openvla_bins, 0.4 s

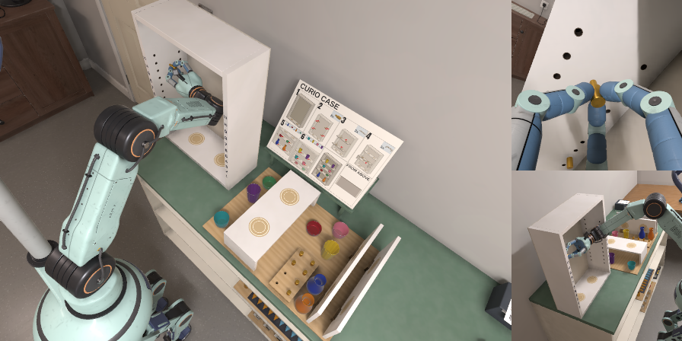R -289 -365 1067, -59 -69 43, 81 -46 38, 7, tips 0 -11 146, 10 6 146, -10 6 145. Base. Camera 1071, 7 -57 -82

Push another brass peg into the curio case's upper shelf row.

149 95 153 128 128 128 39 128 128 128 128 128 128 128 128 128 128 128 128
